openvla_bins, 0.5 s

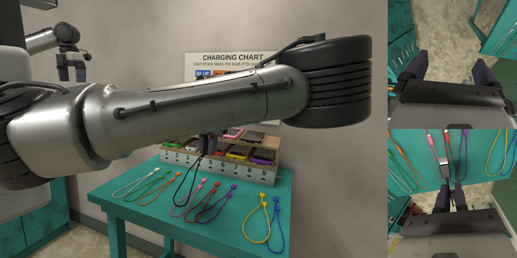R 41 59 610, -3 97 24, 89 14 -43, 14. L -501 -207 868, -3 97 25, 90 13 -41, 94. Base. Camera 383, 3 -97 -24

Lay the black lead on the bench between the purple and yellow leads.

203 170 134 129 127 129 34 128 128 128 128 128 128 255 128 128 128
